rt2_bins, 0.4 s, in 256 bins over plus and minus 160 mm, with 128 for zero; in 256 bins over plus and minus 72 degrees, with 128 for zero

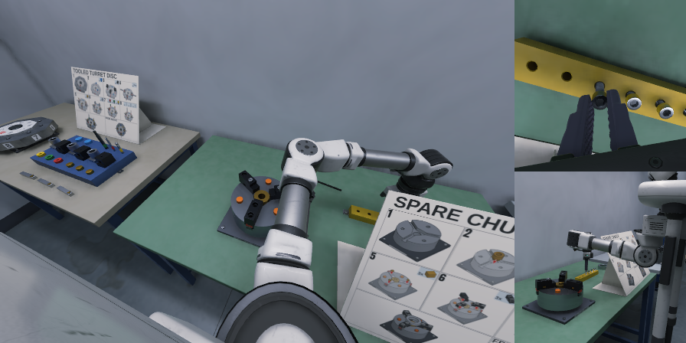R 742 -291 78, 0 -1 -100, 52 -86 1, 15. Base. Camera 247 29 613, 67 25 -70, 35 -94 0

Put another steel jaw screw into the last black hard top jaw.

0 125 136 166 128 128 143 254 128 128 128
